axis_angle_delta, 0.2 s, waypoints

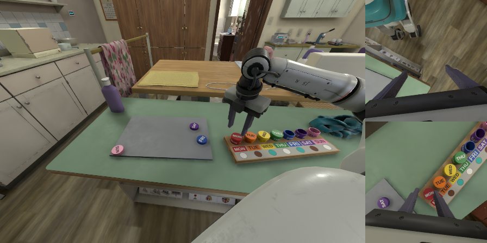R 336 -426 1021, 2 -18 -98, -99 -12 0, 50. L 380 270 1181, 0 0 -100, 0 100 0, 128. Head -32 40. Camera 142 -45 1363, 65 -40 -64, -52 -85 0

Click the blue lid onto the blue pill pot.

right position: -2.6 -4.6 -0.1; rotation: -0.68 0.68 -0.28 0.4
left position: 0.0 0.0 0.0; rotation: 0.57 -0.28 0.77 0.1
head: 0.2 0.1
